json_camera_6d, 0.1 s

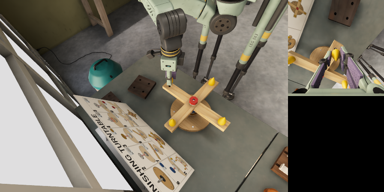R 109 -73 636, 14 52 84, 26 -84 48, 24. Base. Camera 661, -14 -53 -84
{"arm": {"position": [0.109, -0.073, 0.636], "rotation": [-0.955, -0.158, 0.252, 0.265, -0.838, 0.478], "gripper": 0.024}, "base": [0.000, 0.000, 0.000]}

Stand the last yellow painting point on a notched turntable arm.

{"arm": {"position": [0.108, -0.069, 0.642], "rotation": [-0.954, -0.157, 0.255, 0.266, -0.837, 0.479], "gripper": 0.017}, "base": [0.000, 0.000, 0.000]}
